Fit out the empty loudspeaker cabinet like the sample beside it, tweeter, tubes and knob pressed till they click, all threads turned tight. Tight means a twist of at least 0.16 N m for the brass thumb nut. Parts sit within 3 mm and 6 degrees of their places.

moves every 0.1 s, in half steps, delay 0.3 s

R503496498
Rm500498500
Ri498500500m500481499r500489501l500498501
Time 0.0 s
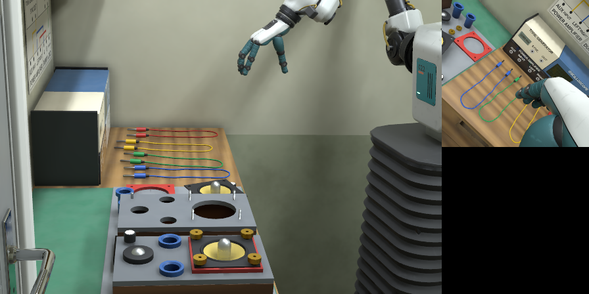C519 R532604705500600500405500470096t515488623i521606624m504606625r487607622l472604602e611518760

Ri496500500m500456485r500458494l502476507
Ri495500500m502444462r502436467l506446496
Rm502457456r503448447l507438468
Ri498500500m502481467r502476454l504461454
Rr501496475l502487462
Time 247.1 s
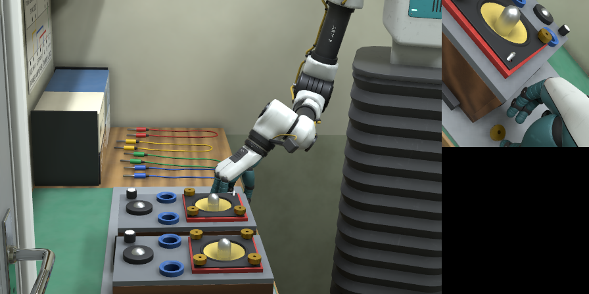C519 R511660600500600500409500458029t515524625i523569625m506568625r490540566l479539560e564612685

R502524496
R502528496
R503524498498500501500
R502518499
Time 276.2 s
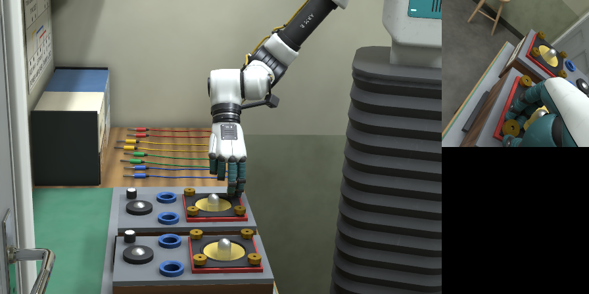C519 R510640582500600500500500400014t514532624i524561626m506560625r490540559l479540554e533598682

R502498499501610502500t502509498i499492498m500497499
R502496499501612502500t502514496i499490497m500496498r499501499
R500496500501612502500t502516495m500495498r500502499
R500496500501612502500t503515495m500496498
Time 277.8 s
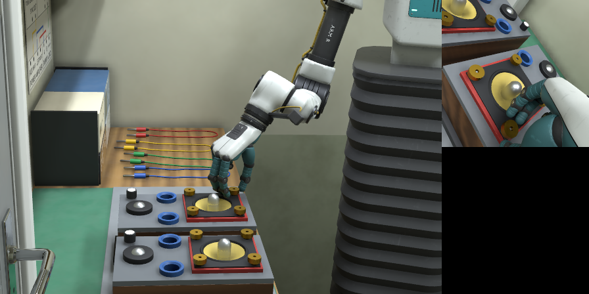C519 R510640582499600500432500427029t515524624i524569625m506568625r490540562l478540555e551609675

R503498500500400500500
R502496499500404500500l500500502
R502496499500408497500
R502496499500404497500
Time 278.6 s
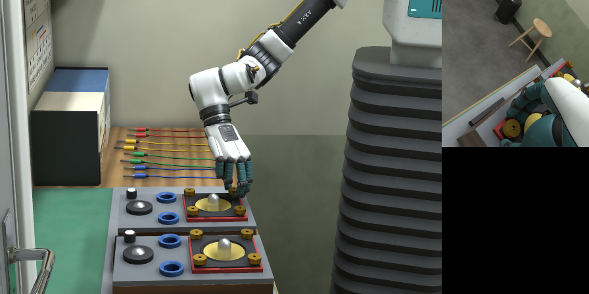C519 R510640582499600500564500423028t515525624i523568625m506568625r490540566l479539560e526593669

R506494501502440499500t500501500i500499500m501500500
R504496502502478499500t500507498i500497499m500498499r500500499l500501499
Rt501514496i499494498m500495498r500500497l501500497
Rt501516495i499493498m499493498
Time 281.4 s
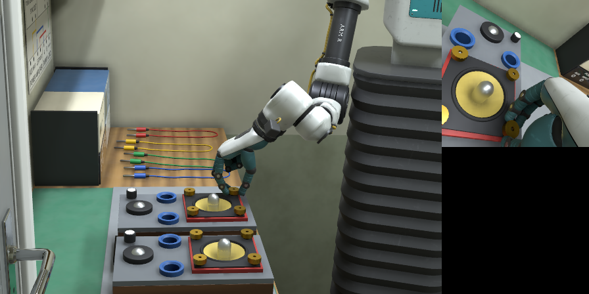C519 R510640582500600499402500521017t515529625i524562625m507561624r490543556l478541551e568609649

R503496500500388500500
R504496499500390500500m500501500r500499502l500499501
R506496498500392500500t500499501m500502501r500496504l501497503
R504498499499396498500r500499505l500498505
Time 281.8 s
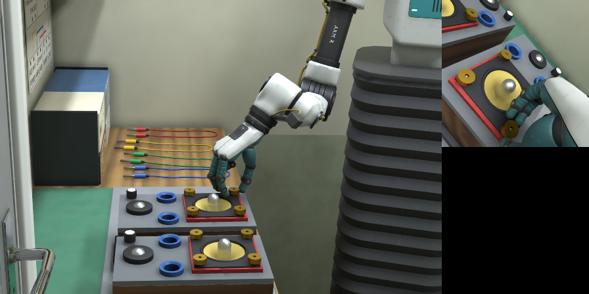C519 R510640582500600500414500450025t516526624i524567625m507566624r490543556l478541551e560611667

R503498500499400498500i500501500r500499503
R503496500499402498500r500500502l500500502
R502496499499404498500r500500502l501500502
R502498499499404498500r500500502l501501503
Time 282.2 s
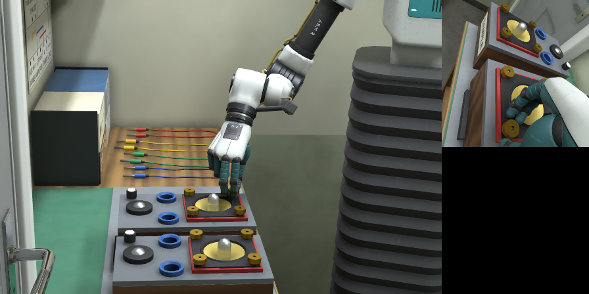C519 R510640582499600500484500401027t515525624i524568625m507567625r490541560l478539555e535600682

R502498499500404500500m500501500r500500502l500501503
R503496500500398500500r500500502l500500502
R504496499502396499500t500506499i500496500m500496500r500499503l500499502
R504496499502390499500
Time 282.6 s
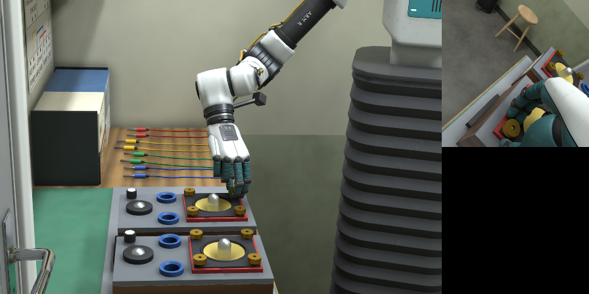C519 R510640582499600500543500410027t515525625i524568625m507567625r490541562l479539557e527594677

R504496499502406499500t499505500i500496500
R504496502502448499500t499503500i500495500m500497500
R504496502500504500500t499504499i500499500m500499500l501500499
R501498502501558502500t500510497i499497499m500497499r500501498l501500497
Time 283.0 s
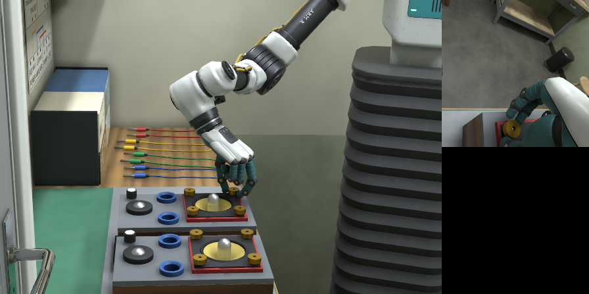C519 R511640582500600499596500473020t516529624i524565625m507564625r490540565l478539560e530591649

R500498503501594502500t501516495i499495498m499495498r500500497
R502496503500608500500m499495497
R504496502497606500500t503515496i499492498m499492497r500500497l501500497
R504496499497602500500r500500497
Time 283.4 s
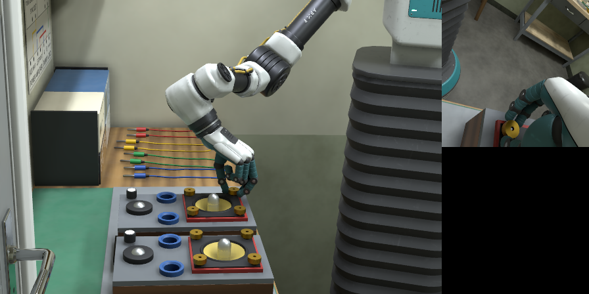C519 R510640582499600500592501460016t514531624i524563625m507562625r490540565l479539558e527592660

R504496499500598500500
R504496499500596500500r500500497l500500498
R503498498498596501500
R502498499498598501500
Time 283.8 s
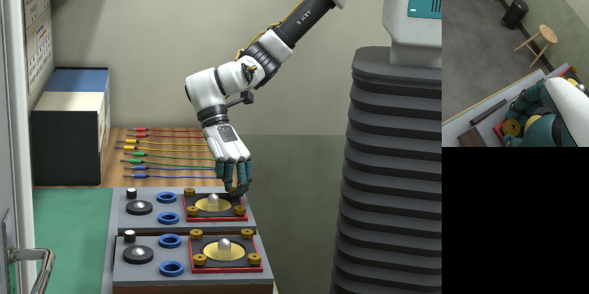C519 R510640582500600500539500408014t514532624i524562625m506561625r490540561l479539555e528595679

R502496499498600501500t503515495r500501498l500501498
R502496499500604503500
R502496499501606502500
R500498500501610502500r499501499l500501499
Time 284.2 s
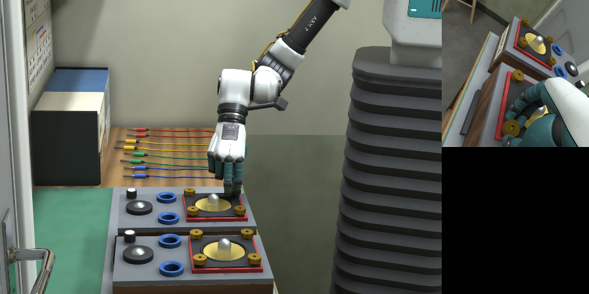C519 R510640582501600500480500402014t514532624i524562625m506561624r491540559l479539553e538602681

R500498500501614502500
R500496500502612503500
R500496500502612503500m500495498r500501499l500501499
R500496500501594502500t501509498i499496499m500497499l500501500
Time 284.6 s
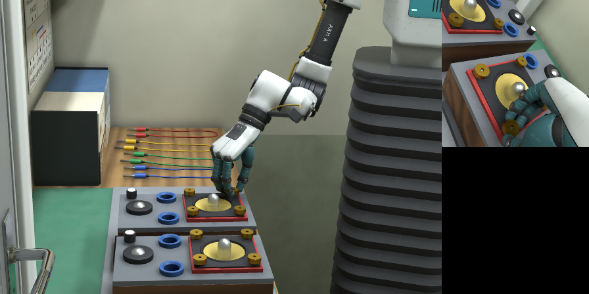C519 R511640582501600499412501452014t515532624i524562625m506560624r490541557l479540552e563611664

R500496500501554502500t500501500i500499500m500499500r500499500l500499500
R498496501501500502500t500498500i500503500m500502500r500499501l500499501
R500496503501442502500t501497500i500505500m500504500
R501496502500404500500t501497500i500506500m500505500
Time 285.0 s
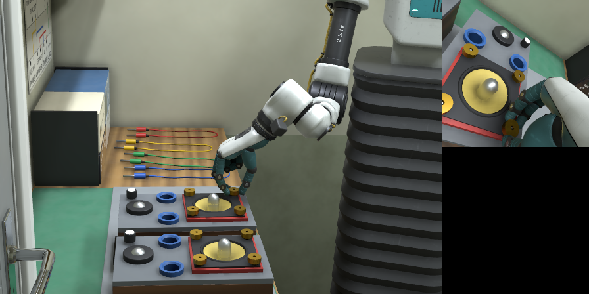C519 R511640582500600499402501521015t514531624i524561625m506560625r490542556l478541551e568609648

R503496500500390500500i500504500m500504500
R503496500500386500500m500503500
R503498500498388501500r500500502l501500501
R503496498498390501500
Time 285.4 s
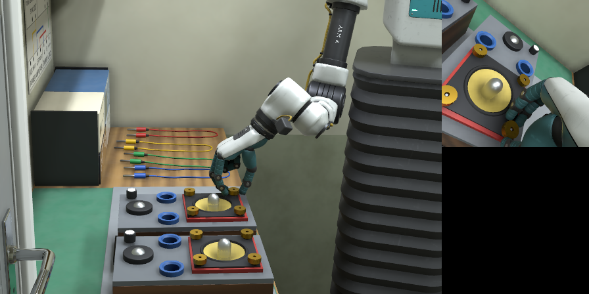C519 R510640582500600500401500487022t515527624i524565625m506564625r490541557l478540552e566611657

R504496499500396500500m500501500l500500503
R504496499499398498500r500500503
R504498499499400498500t500499500i500501501r500499504l500500503
R503498500499402498500r500499504
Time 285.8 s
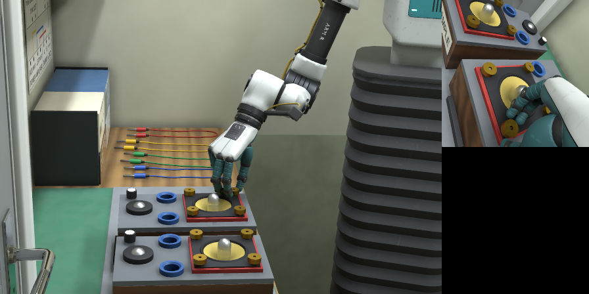C519 R510640582499600500442500418026t515526624i524567625m506567625r490541559l478540553e550608676

R502496499499404498500m500501501r500500502
R502498499502406499500r500500502l500500501
R503498500502404499500l500500501
R503496500500398500500m501501500l500500501
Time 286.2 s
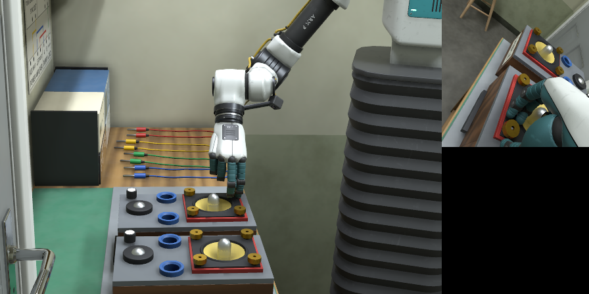C519 R511640582499600500512500401027t514526624i523568625m506567625r490540563l478540556e531597681

R503498500499394498500t501506500i500494500m501496500r500500502l501499503
R503498500500390500500
R504496499502410499500t500501500i500494500
R506496498502452499500t500502499i500497499m500499500
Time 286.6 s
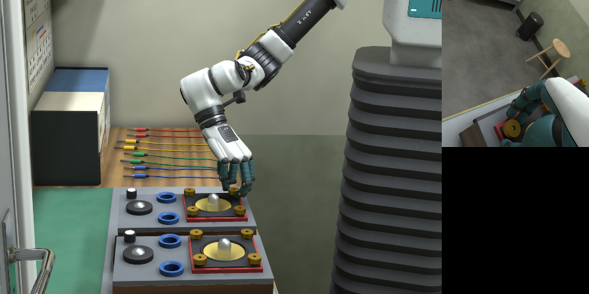C519 R510640582499600500574501432027t514525624i524568626m506567625r490540564l478540557e526593667

Rt499507498i500496498m500498499r500500499l500500499
Rt500515496i499494498m499495498r500500497l500500497
Rt500513496l501500497
R504498502501520502500t501513497r500500497
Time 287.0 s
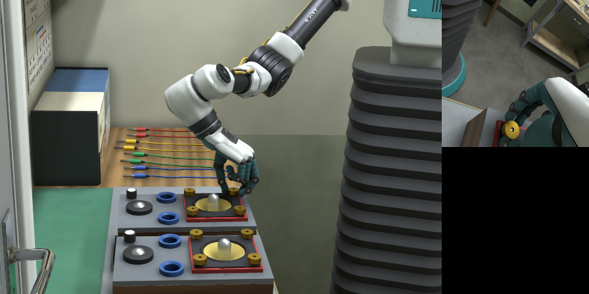C519 R511640582501600499599499488019t516528624i524561625m507564625r490540566l479539560e530590647

R503498500501562502500t502513497i499493498r500500497l501501498
R501498502500596500500t502515496i499492498m500496499l500500498
R501498502497608500500t502516495i499492497m500496498r500500497l500500498
R503496500497608500500t502517495i498490497m500494498r500500497l500500498
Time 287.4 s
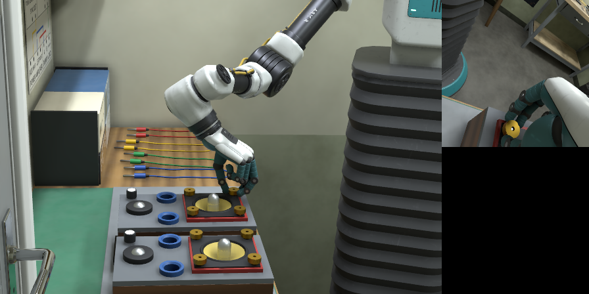C519 R511640582500600500598500482016t515530624i523561625m506561624r490540563l479539557e530591648

R503498500498604501500t503516495l500501498
R502498499500598500500r500501497l500501498
R502498499500596500500
R500498497498598501500
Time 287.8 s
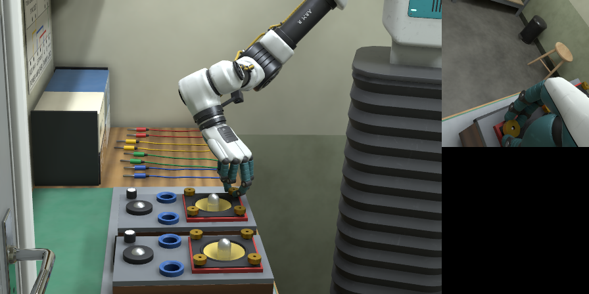C519 R511640582500600500554500416015t514532624i524561625m506562624r490540559l479540554e527594676

R499498498498598501500m500493497r499501499l500501499
R500498500500598500500
R500498500501602502500t503514496i499492497m500494498r500501499l500501499
R498498501501606502500t503511497i499493498m500495498r500502499
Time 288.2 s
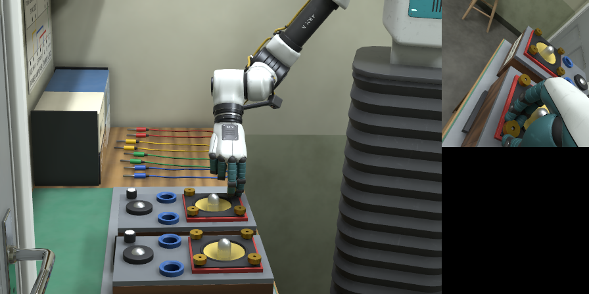C519 R511640582500600500495500400014t515531624i524560625m506562625r490540557l479541552e534599682

R498498501501610502500t504512497m500494498
R498498501502612503500t504514496
R500498503504612502500t504512497
R500498503503610500500t506513497
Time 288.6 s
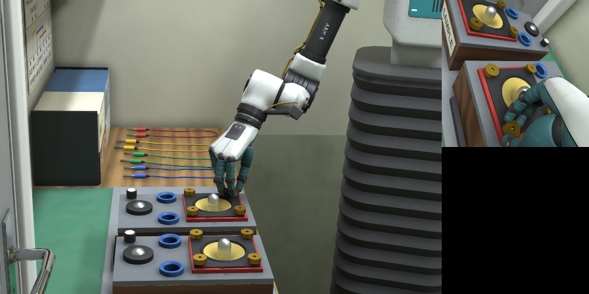C519 R511640582501600499422500437015t515531624i524560625m506562625r490542556l478542551e559611669

R498496504501588502500t504506499i499497499m500497499
R499496506501548502500t501500500i500501500m500499500
R499496506501500502500t502498500i500503500m500502500
R501496504500454500500t501496500i500505500m500505500
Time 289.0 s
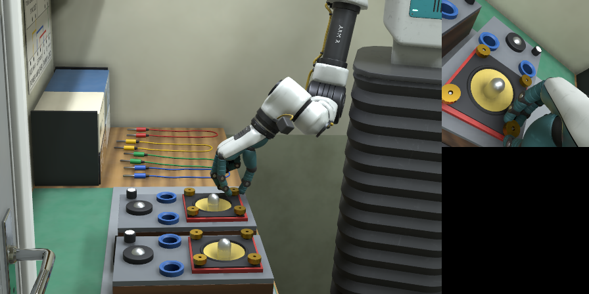C519 R511640582501600499401501512014t512532624i524558625m507562625r490543556l478542551e568609649

R501496504500428500500t501495500i500509500m500507500r500499502l500499501
R501498502500418500500t501495500i499509500m500504500r500497503l500500503
R502496499498416501500t502505499i499498500m500498500r500498510l501497508
R502496499498416501500t502514497i499491499m499493499r500499506l501498506
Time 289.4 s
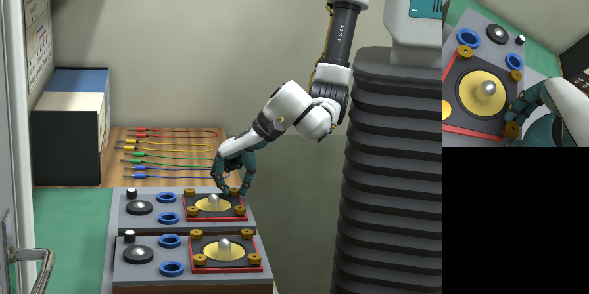C519 R510640582500600500400500504021t514528624i525562625m507565625r490543556l478542551e567611655

R502496499500438500500t502520495i499487498m499491498r500501501l501499501
Rt501518495m499492497r500500497
R503496498497512500500t501516495r500500497
R503496498497548500500i498491497m500498499r500500497l501501498
